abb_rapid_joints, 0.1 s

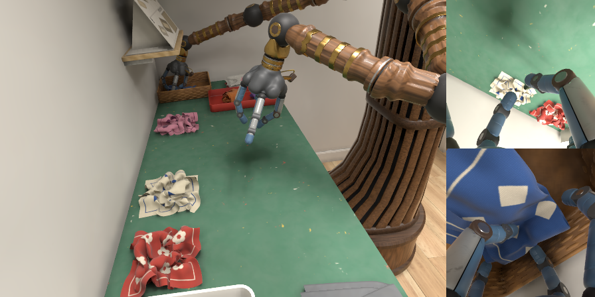R joints 37 77 -101 23 102 -49 -17, 953 -596 35, 42 0 -91, 91 1 42, 36, tips 0 -19 179, 93 0 179, 0 36 177, -93 0 179. L joints 75 70 -85 131 66 -91 37, 599 323 218, 33 -9 -94, -91 23 -34, 26, tips 0 23 179, 146 0 157, 0 -23 179, -146 0 157. Torso joints 325. Base. Camera 706 1157 644, -1 -85 -52, -99 7 -10
T_ROB_R: MoveAbsJ [36.6,76.6,-101.5,23.1,102.3,-48.8,-17.0], vmax, fine, tool0;
T_ROB_R: g_MoveTo 36.0;
T_ROB_R: Set_thumb [0.0,-19.3,179.1];
T_ROB_R: Set_index [92.5,0.0,179.0];
T_ROB_R: Set_middle [-0.1,36.3,177.4];
T_ROB_R: Set_ring [-92.5,-0.1,179.0];
T_ROB_L: MoveAbsJ [75.5,70.3,-84.5,130.8,65.9,-90.5,36.5], vmax, fine, tool0;
T_ROB_L: g_MoveTo 26.0;
T_ROB_L: Set_thumb [0.0,23.0,178.8];
T_ROB_L: Set_index [145.8,0.2,157.4];
T_ROB_L: Set_middle [-0.1,-22.6,179.0];
T_ROB_L: Set_ring [-145.9,-0.1,157.3];
Set_torso [324.6];
Set_base [0.0,0.0,0.0];

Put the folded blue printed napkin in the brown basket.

T_ROB_R: g_MoveTo 44.2;
T_ROB_R: Set_thumb [0.0,-19.6,179.2];
T_ROB_R: Set_index [92.2,0.0,179.1];
T_ROB_R: Set_middle [-0.1,43.5,178.9];
T_ROB_R: Set_ring [-92.2,-0.1,179.0];
T_ROB_L: g_MoveTo 25.9;
T_ROB_L: Set_thumb [0.0,22.5,179.6];
T_ROB_L: Set_middle [-0.1,-23.1,178.9];
